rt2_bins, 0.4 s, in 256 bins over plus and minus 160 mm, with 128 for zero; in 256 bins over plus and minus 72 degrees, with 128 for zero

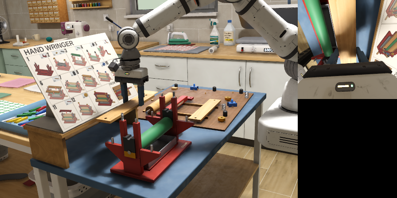R 540 407 177, 1 -1 -100, 100 8 1, 55. Base. Camera -148 1259 528, 56 -77 -30, -82 -57 -6

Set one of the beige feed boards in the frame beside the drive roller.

0 106 137 104 128 128 128 150 128 128 128
